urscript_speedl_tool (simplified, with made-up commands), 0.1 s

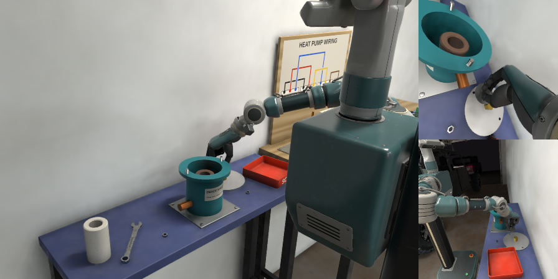R 47 546 1101, 1 100 -1, -100 1 8, 6, tips 15 35 124, 24 53 125, 5 59 125, -10 43 56, -22 42 51. Camera 1407, 1 38 93, 100 -2 0

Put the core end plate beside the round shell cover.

speedl(in_tool([-0.001, -0.008, 0.107, 0.00, 0.00, 0.00]), a=5)
rq_move(255)
set_thumb([0.000, 0.000, 0.000])
set_index([0.000, 0.000, 0.000])
set_middle([0.000, 0.000, 0.000])
set_ring([0.000, 0.000, 0.000])
set_little([0.000, 0.000, 0.000])
